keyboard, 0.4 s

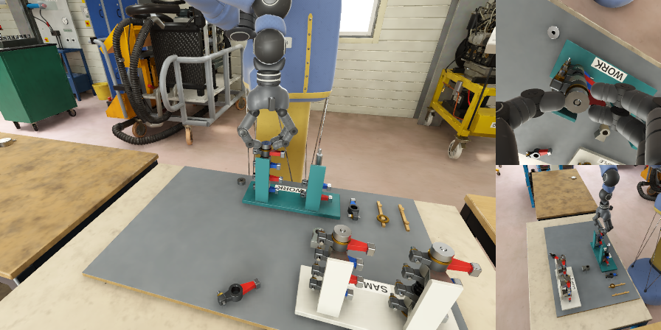R 50 332 665, 0 100 0, 99 0 15, 28, tips 0 -27 159, 15 23 160, -15 23 160. Base. Camera 525, -1 51 86, 100 1 0

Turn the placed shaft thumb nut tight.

> w1 q42 x2 thumb 0 1 0
